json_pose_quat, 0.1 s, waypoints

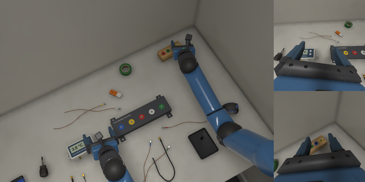R 682 -549 116, 61 -58 -54, -69 -72 0, 59. L 649 31 178, 76 -27 -59, -46 -86 -20, 94. Base. Camera 285 121 1318, 30 -27 -92, -75 -66 -5
{"right": {"position": [0.682, -0.549, 0.116], "rotation": [0.178, 0.815, -0.326, 0.446], "gripper": 0.059}, "left": {"position": [0.649, 0.031, 0.178], "rotation": [0.021, 0.855, -0.259, 0.450], "gripper": 0.094}, "base": [0.000, 0.000, 0.000]}

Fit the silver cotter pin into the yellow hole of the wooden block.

{"right": {"position": [0.665, -0.532, 0.135], "rotation": [0.178, 0.817, -0.326, 0.442], "gripper": 0.080}, "left": {"position": [0.649, 0.031, 0.179]}}
